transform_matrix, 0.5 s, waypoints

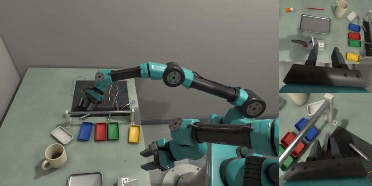R 878 48 66, 28 70 -66, 93 -37 1, 28. L 482 320 236, 69 25 -68, 34 -94 0, 40. Camera 496 637 896, 12 -70 -71, -95 -28 12
right matrix: 0.240 0.929 0.283 0.878 0.611 -0.371 0.699 0.048 0.755 0.005 -0.656 0.066; gripper: 0.028
left matrix: 0.636 0.340 0.692 0.482 0.230 -0.940 0.250 0.320 0.736 0.000 -0.677 0.236; gripper: 0.040

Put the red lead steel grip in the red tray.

right matrix: 0.224 0.939 0.262 0.885 0.614 -0.345 0.710 0.070 0.757 0.001 -0.653 0.026
